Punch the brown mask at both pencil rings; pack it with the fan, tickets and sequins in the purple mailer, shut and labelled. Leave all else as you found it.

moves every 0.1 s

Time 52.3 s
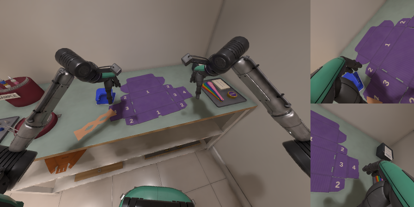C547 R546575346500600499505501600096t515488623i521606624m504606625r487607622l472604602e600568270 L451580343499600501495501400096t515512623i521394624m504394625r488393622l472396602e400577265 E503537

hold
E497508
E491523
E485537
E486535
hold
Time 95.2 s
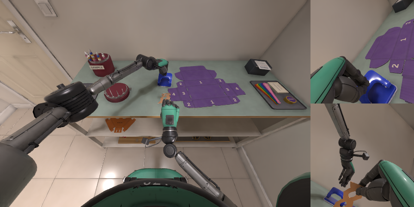C552 R512602334503538592502408538000t515541626i516553626m507545563r490543556l478542551e570603218 L515604395519595524441531425000t512458623i523452625m504449626r488449622l473447609e442559297 E500546

R493488514498516500500e467507517
R497495506
R500499501500501500500
hold
hold
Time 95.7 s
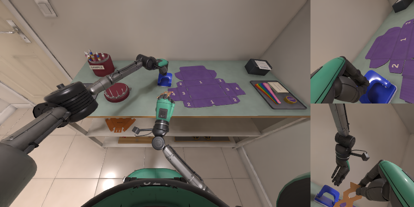C552 R510599337516539591507408539000t515541626i516553626m507545563r490543556l478542551e562605223 L515604395519595524441531425000t512458623i523452625m504449626r488449622l473447609e442559297 E500546

R499500499
hold
hold
R500500499
hold
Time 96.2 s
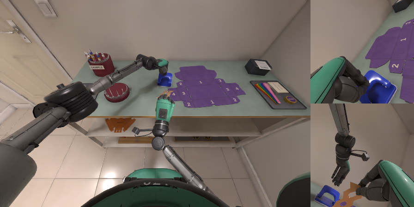C552 R510599337516539591507408539000t515541626i516553626m507545563r490543556l478542551e562604222 L515604395519595524441531425000t512458623i523452625m504449626r488449622l473447609e442559297 E500546

hold
hold
B502500500
B508501501
B516502501
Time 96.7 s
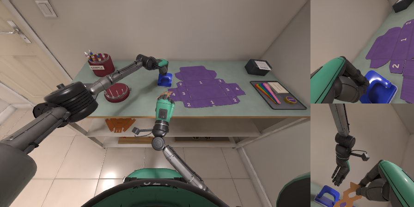C552 R510599337516539591507408538000t515541626i516553626m507545563r490543556l478542551e562605223 L515604395519595525441531425000t512458623i523452625m504449626r488449622l473447609e442559298 E500546

B522502501
B522502501
B515501501
hold
hold
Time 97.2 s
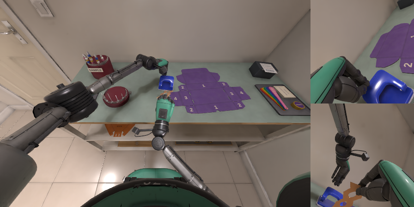C552 R510599336516540590507408539000t515541626i516553626m507545563r490543556l478542551e562604221 L515605394519595524441530425000t512458623i523452625m504449626r488449622l473447609e442558295 E500546

hold
hold
hold
hold
hold
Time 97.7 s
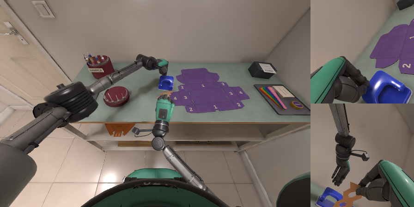C552 R510599337516540591507408539000t515541626i516553626m507545563r490543556l478542551e562604222 L515604395519595524441531425000t512458623i523452625m504449626r488449622l473447609e442559297 E500546

Li500498500
hold
hold
hold
R501497503500500506500e504500506
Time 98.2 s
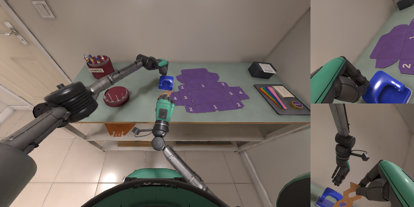C552 R510599337516539591507408539000t515541626i516553626m507545563r490543556l478542551e562604222 L515604395519595524441531425000t512458623i522452625m504449626r488449622l473447609e442559297 E500546

R502493506500499511500e508500513
R503492508500499514500e510500516
R503494509500499514500e509500517
R503498512500499511500e509499518
R503504513500499508500e505499515
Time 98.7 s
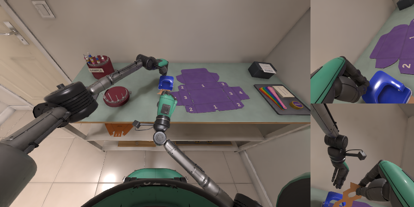C552 R511596341505542591526412539000t514541626i516553626m507545563r490543556l478542551e566604231 L515604395519595524441531425000t512458623i522452625m504449626r488449622l473447609e442559297 E500546

R501513505
R499519495
R498522490
R498522490
R498523490
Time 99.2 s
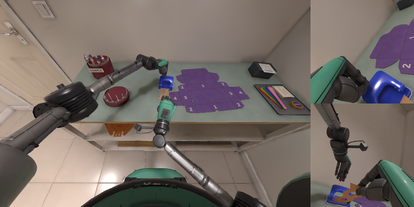C552 R511606340503542591529413539000t514541626i516553626m507545563r490543556l478542551e567604231 L515604395519595524441531425000t512458623i522452625m504449626r488449622l473447609e442559297 E500546

R498522491
R499513494
R500504498
hold
R500500500500500500500
Li501497501
R501499500
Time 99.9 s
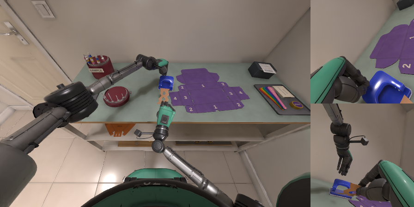C552 R510612338503542591529413539000t514541626i516553626m507545563r490543556l478542551e567604229 L515604395519595524441531425000t512458623i522452625m504449626r488449622l473447609e442559297 E500546

R505499502
R508500503
R508500506 Li500499500
R506500507
R504502507
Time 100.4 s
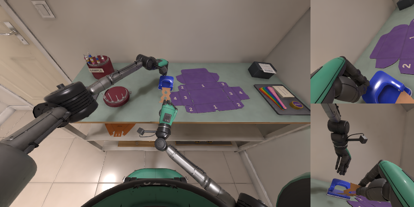C552 R513612340503542591529413539000t514541626i516553626m507545563r490543556l478542551e569604230 L515604395519595524441531425000t512458623i522452625m504449626r488449622l473447609e442559297 E500546

R505504506500501500500
R509505504500502500500
R512506502500503500500
R510506501
R506504502500501500500
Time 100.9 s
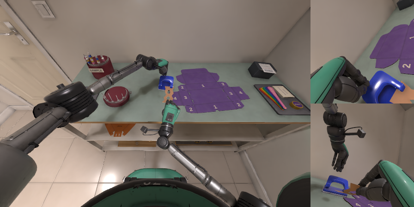C552 R518615342506542591530413538000t514541626i516553626m507545563r490543556l478542551e570604231 L515604395519595524441531425000t512458623i522452625m504449626r488449622l473447609e442559297 E500546

R503501501
hold
R500500500
hold
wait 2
R502499500
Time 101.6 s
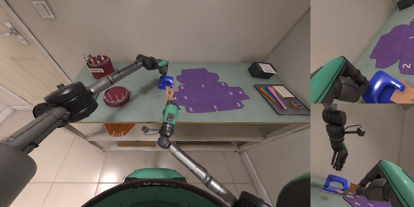C552 R519615343507542591530413538000t514541626i516553626m507545563r490543556l478542551e570604231 L515604395519595524441531425000t512458623i522452625m504449626r488449622l473447609e442559297 E500546

R503499500
R503500500
Re502499503
hold
hold
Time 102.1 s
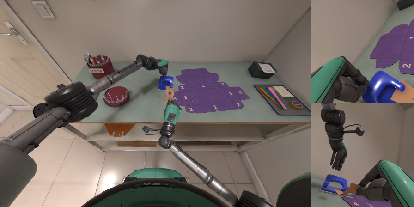C552 R520615343507542591530413538000t514541626i516553626m507545563r490543556l478542551e571604231 L515604395519595524441531425000t512458623i522452625m504449626r488449622l473447609e442559297 E500546

hold
hold
R501500499
hold
R501499500
hold
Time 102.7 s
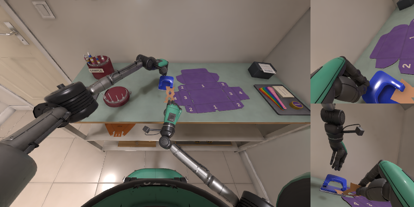C552 R520615343507542591530413538000t514541626i516553626m507545563r490543556l478542551e571603231 L515604395519595524441531425000t512458623i522452625m504449626r488449622l473447609e442559297 E500546

hold
Lt500499499
hold
R501500500
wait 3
L510507507502494498500
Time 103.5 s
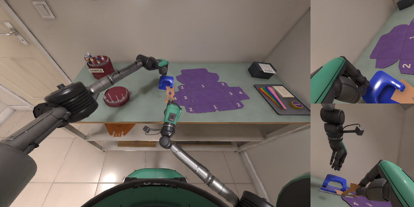C552 R520615343507542591530413538000t514541626i516553626m507545563r490543556l478542551e572603231 L515604395519595525442531425000t512458622i522452625m504449626r488449622l473447609e442559297 E500546

L519515513505488497500
L518520511506487497500
L508520508506488497500
L502519505504492497500
L501519504t500498500m500501500
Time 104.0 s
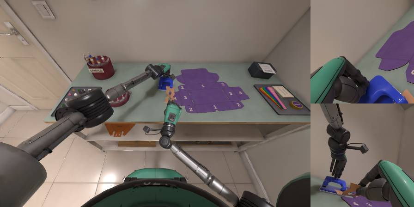C552 R520615343507542591530413538000t514541626i516553626m507545563r490543556l478542551e572603231 L520614401519591536459541418000t512457622i522452625m504449626r488449622l473447609e454563295 E500546

L501519503t502493498i500501499m501503498e518496499
L501517503t503487496i499505497m501505497e518495499
L500517502t503488496i499506497m501506497e519497498
L499518502
Lt503491497i498504498
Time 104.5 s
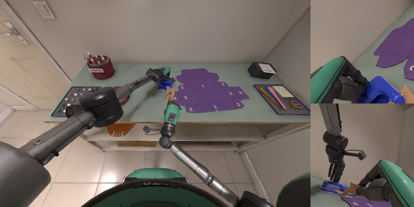C552 R520615343507542591530413538000t514541626i516553626m507545563r490543556l478542551e572604232 L521618402519591537459541419000t512452621i522455624m504447626r488449622l473447609e463560295 E500546

L498509500t503497500m500508497r500504500l500504500
Lt503500501i499501500m500508498
hold
Lt504499501i499502499
L498501500
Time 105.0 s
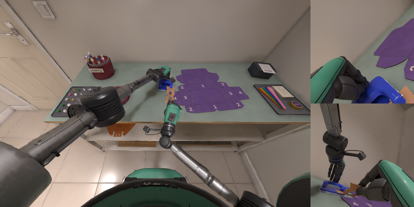C552 R520615343507542591530413538000t514541626i516553626m507545563r490543556l478542551e572604232 L521618403519591537459541419000t512451621i522453624m503447628r488453622l473451609e465560295 E500546

L498488499
L498475499t504505502i500499500m501503497r500498500l500499500e469496508
L498468499i500497501m501502498r500496500l500496500e474491508
L491472492499499501500m501502498
L479480481498498501500t504500501i500499500m501503498
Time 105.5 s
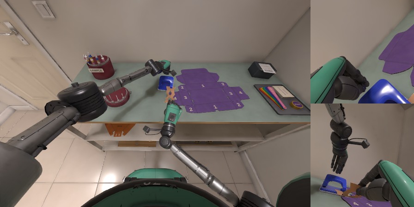C552 R520615343507542591530413538000t514541626i516553626m507545563r490543556l478542551e571603231 L518606400517592536460540418000t511454623i521453625m504447627r488449622l473447609e450558297 E500546

L469484473498496501500t504499500m500504498
R498499496 L462484467497495501500t504498500
R498499490 L458482463496495501500t504499500
R498499487 L456481461495494501500t504500500m501504498e444495484
R498499486 L457482460495494502500t503504501i500497501m501503498
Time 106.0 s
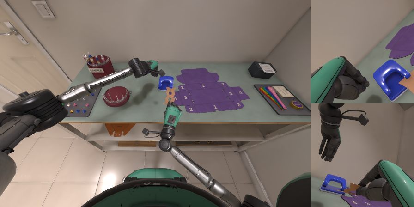C552 R520615339506542591530413538000t514541626i516553626m507545563r490543556l478542551e572603229 L498597381513594532468535412000t511454622i521453624m504447627r488449622l473447609e420561291 E500546

R499492481501496500500 L456482461495495502500
R500485476502490500500 L456482461495495502500t503503501i501497501
R501482479503484499500 L456481461495494502500t503502501
R503484486504481499500 L457482460495494502500
R505486491504479499500e547478507 L456482461495494502500t502502500m500502499e461481470
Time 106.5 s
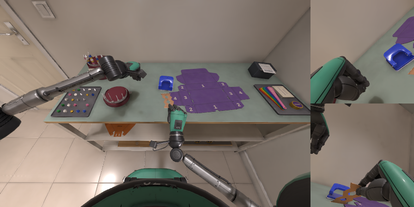C552 R519608329485538591520411540000t514541626i516553626m507545563r490543556l478542551e587598224 L475588361507596527477528407000t512454622i522453625m504447627r488449622l473447609e397556278 E500546

R505488493503478499500e547474511 L458483463495495502500i501497501e465479469
R505487494503478498500 L472488475497497501500e478485478
R505487494504479498500
R505488495504479499500
R505489496503480499500 L500500501t501502501
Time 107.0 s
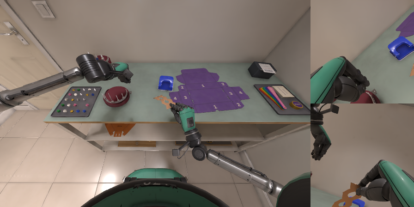C552 R521602326455534583503408539000t514541626i516553626m507545563r490543556l478542551e608584230 L465584352505597524481525405000t512454622i522452625m503447627r488449622l473447609e387550269 E500546

R503492497502486499500
Lt501502500i501497501
Lm500502499
hold
hold
B499503500
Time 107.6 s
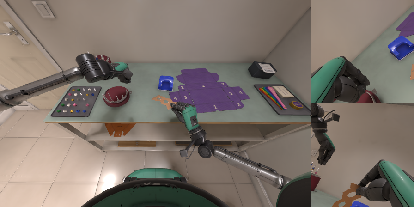C552 R521599325446533577498407538000t514541626i516553626m507545563r490543556l478542551e613578233 L465584352505597524480524405000t512455621i523450626m503448626r488449622l473447609e387549269 E500546

B496511500
Lm500502499 B491522499
Lt500500501 B488532499
Li501500500 B486538499
Li500501500 B485539499
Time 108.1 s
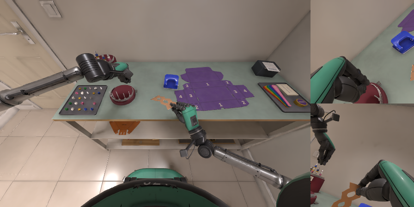C552 R521600325446533578498407537000t514541626i516553626m507545563r490543556l478542551e610578232 L465584352505597524480524405000t512456622i523450626m503448626r488449622l473447609e384549268 E500546

B486535498
Li499500500 B490527498
B494516499
hold
hold
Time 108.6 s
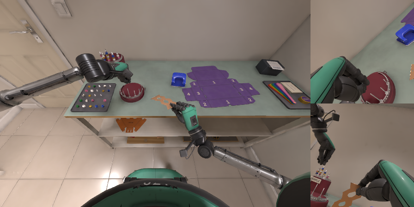C552 R522599325446533578497407537000t514541626i516553626m507545563r490543556l478542551e614578233 L465584352505597524480525405000t512455622i523450626m503448626r488449622l473447609e388550269 E500546

Lm501502499
Li500501499
hold
hold
Li499501500
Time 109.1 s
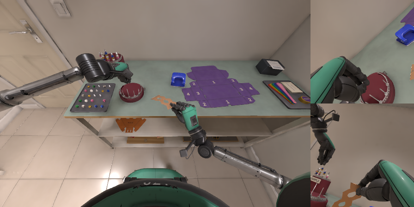C552 R522599325446533578498407537000t514541626i516553626m507545563r490543556l478542551e613578233 L465584352505597524480525405000t512455622i523450625m504448626r488449622l473447609e387550269 E500546

L501500500m500502499
hold
hold
R501514495499503501500
R503529490499506501500
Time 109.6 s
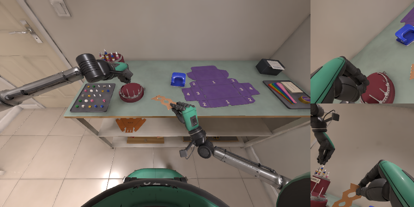C552 R522601325447533578499407538000t514541626i516553626m507545563r490543556l478542551e612579232 L465584352505597524480524405000t512455622i522450626m504448626r488449622l473447609e387549269 E500546

R503537487498507501500
R503537488498506501500
R503538490499504501500
R503536492
R502527495
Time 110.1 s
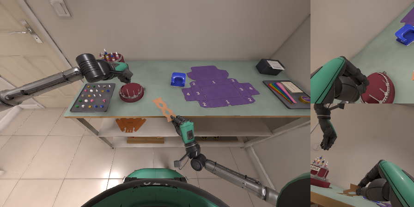C552 R524621319454533582504408539000t514541626i516553626m507545563r490543556l478542551e605586228 L465584352505597524480524405000t512455622i522450626m504448626r488449622l473447609e387550269 E500546

R501517498
R500512500
R500510500
R500506499
hold
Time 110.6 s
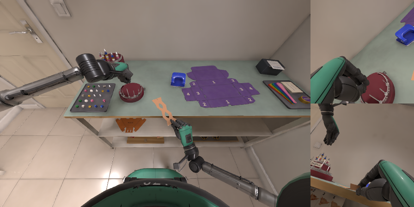C552 R524628319454533582504408539000t514541626i516553626m507545563r490543556l478542551e603589229 L465584352505597524480524405000t512455622i522450626m504448626r488449622l473447609e387549269 E500546

hold
hold
R500487501 L517501514501504500500
R500473501500501500500e512490499 L533501528501509499500
R499467503500502499500 L542502535501511499500i499502499
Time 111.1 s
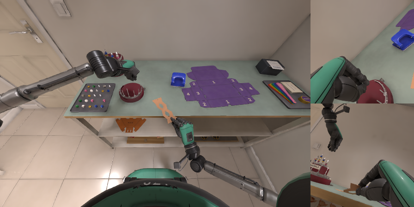C552 R524623319454534582504408540000t514541626i516553626m507545563r490543556l478542551e605587229 L472585358507597524475525407000t512456622i522450626m504448626r488449622l473447609e392551275 E500546

R497468506500504498500 L542501535502511499500
R493469509500509497500 L542501534502511499500
R490471511500513496500 L541501534503511499500
R488477513500515495500 L541502535503511499500e538498526
R488483515499515494500 L541502535502510499500
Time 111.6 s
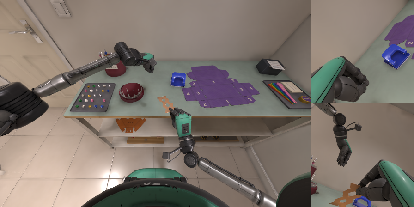C552 R520608324470536588505408539000t514541626i516553626m507545563r490543556l478542551e601590224 L493586376513596524457527414000t512456622i522450625m504448626r488449622l473447609e411553290 E500546

R487487516499516494500e466522498 L541501535502510499500i500502500
R487488516500516494500 L541503534503511498500
R486489515500516494500 L537512531503510498500
R486489515499516494500 L531526526502508499500
R486489516500516494500 L519539516
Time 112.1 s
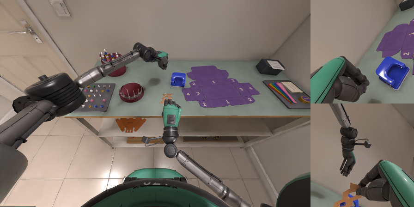C552 R513601333504539592506408539000t514541626i516553626m507545563r490543556l478542551e580601224 L514594393519595523442530424000t512456622i522450626m504448626r488449622l473447609e435553298 E500546

R488490516500515494500 L507545506
R492493509500509496500 L500532501
R497497503
L501500500
hold
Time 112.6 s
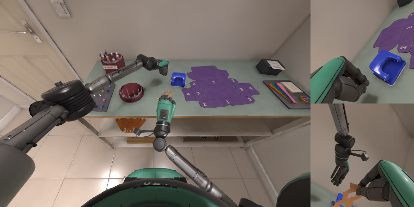C552 R511599336516539591506408538000t514541626i516553626m507545563r490543556l478542551e569604227 L515604394519595524442531424000t512456622i522450626m504448626r488449622l473447609e441557297 E500546

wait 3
L499500500
hold
hold
L500499500
hold
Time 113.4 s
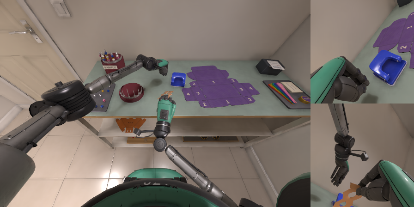C552 R511599336515539591506408538000t514541626i516553626m507545563r490543556l478542551e569604227 L515604394519595524442531424000t512456622i522450626m504448626r488449622l473447609e441557297 E500546

B502496500
B507485500
B513470500
B518459500
R506501502499500501500 B519455500
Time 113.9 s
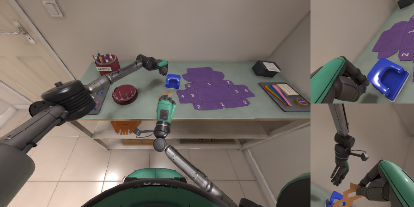C552 R511599336515539591506408538000t514541626i516553626m507545563r490543556l478542551e566604226 L515604394519595524442531424000t512456622i522450626m504448626r488449622l473447609e439557296 E500546

B518459500
B513470500
B506486500
hold
hold
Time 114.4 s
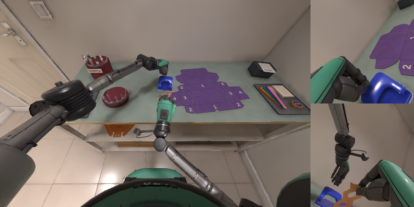C552 R511599336515539591506408539000t514541626i516553626m507545563r490543556l478542551e569604227 L515604394519595524442531424000t512456622i522450626m504448626r488449622l473447609e441557298 E500546

hold
hold
hold
hold
hold
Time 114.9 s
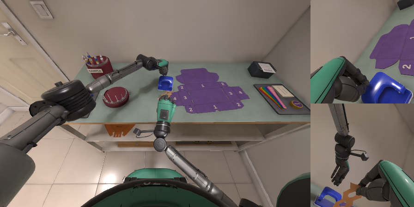C552 R511599336515539591507408539000t514541626i516553626m507545563r490543556l478542551e568604227 L515604394519595524442531424000t512456622i522450626m504448626r488449622l473447609e441557297 E500546

hold
hold
hold
R501496504499500506500
R500492507499501512500
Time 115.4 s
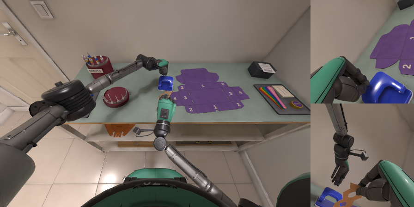C552 R511598337513541590512409539000t514541626i516553626m507545563r490543556l478542551e568604227 L515604394519595524442531424000t512456622i522450626m504448626r488449622l473447609e441557297 E500546

R500490508499501515500e495501508
R500492509499501515500e500500514
R501497513499500513500e500500515
R502504514499500510500e500500514
R500512505e502500507
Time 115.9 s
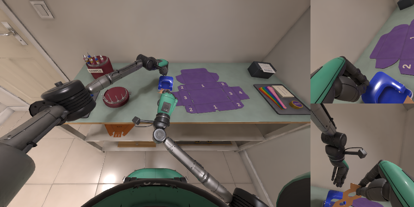C552 R511597343504544590532415541000t514541626i516553626m507545563r490543556l478542551e566604233 L515604394519595524442531424000t512456622i522450626m504448626r488449622l473447609e441557297 E500546

R499519495e503499499
R498523489e503499494
R498524488500500500500e502500494
R498524489e501500495
R498523490
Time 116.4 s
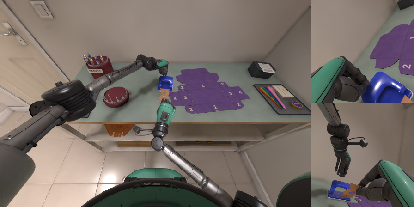C552 R510609338504544590532415541000t514541626i516553626m507545563r490543556l478542551e568604231 L515604394519595524442531424000t512456622i522450626m504448626r488449622l473447609e441557297 E500546

R499514494
hold
hold
R503500502
R506500504
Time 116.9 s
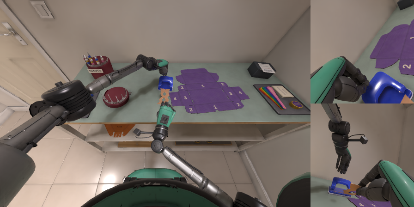C552 R511612337505545589532415541000t514541626i516553626m507545563r490543556l478542551e568604231 L515604394519595524442531424000t512456622i522450626m504448626r488449622l473447609e441557297 E500546

R506499506 Li499502499
R505499507
R505502507
R506504506
R510505503500501500500
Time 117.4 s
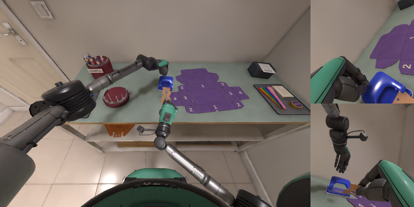C552 R514613341505545589532415541000t514541626i516553626m507545563r490543556l478542551e569604232 L515604394519595524442531424000t512456622i522450625m504448626r488449622l473447609e441557297 E500546

R513506501
R512506501500501500500
R508504502
R503502501 Lt500500499
hold
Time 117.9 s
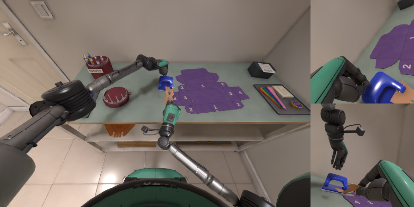C552 R519615341506545589533415540000t514541626i516553626m507545563r490543556l478542551e572603232 L515604394519595524442531424000t512456622i521450625m504448626r488449622l473447609e441557297 E500546

hold
Li500502500
L502501501500499500500
L509507505502494499500
L515514509505489497500
L513519509506487496500
